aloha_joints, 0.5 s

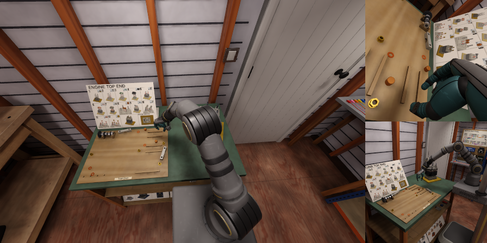R joints -29 41 -10 90 57 36 -87, 511 255 101, -2 -5 -100, 42 91 -5, 16, tips 13 19 104, 13 59 105, 5 37 62. Torso joints 575. Base. Camera 17 155 744, 65 -4 -76, -6 -100 0
[-0.503, 0.718, -0.183, 1.577, 0.991, 0.627, -1.514, 0.20, 0.013, 0.019, 0.104, 0.013, 0.059, 0.105, 0.005, 0.037, 0.062, 0.575, 0.000, 0.000, 0.000]

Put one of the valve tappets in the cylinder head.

[-0.465, 0.848, -0.073, 1.478, 1.018, 0.649, -1.688, 0.20, 0.013, 0.019, 0.104, 0.013, 0.059, 0.106, 0.005, 0.037, 0.063, 0.575, 0.000, 0.000, 0.000]
